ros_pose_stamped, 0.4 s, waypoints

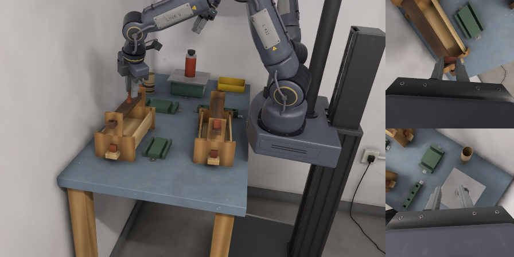R 508 -393 333, 37 34 -86, 67 -75 0, 36. L 548 280 250, 17 -25 -95, -78 55 -28, 23. Base. Camera 128 1218 647, 19 -87 -46, -97 -25 7
right_pose: {position: {x: 0.5084, y: -0.3931, z: 0.3334}, orientation: {x: -0.902, y: -0.344, z: -0.243, w: 0.094}}
right_gripper: {position: 0.0360}
left_pose: {position: {x: 0.5482, y: 0.2800, z: 0.2501}, orientation: {x: -0.449, y: 0.881, z: -0.151, w: 0.021}}
left_gripper: {position: 0.0230}
base: {forward: 0.0000, left: 0.0000, turn_left: 0.000}

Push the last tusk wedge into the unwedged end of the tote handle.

right_pose: {position: {x: 0.5084, y: -0.3931, z: 0.3335}, orientation: {x: -0.902, y: -0.344, z: -0.243, w: 0.094}}
left_pose: {position: {x: 0.5776, y: 0.3339, z: 0.2452}, orientation: {x: -0.623, y: 0.752, z: -0.212, w: -0.036}}
left_gripper: {position: 0.0003}
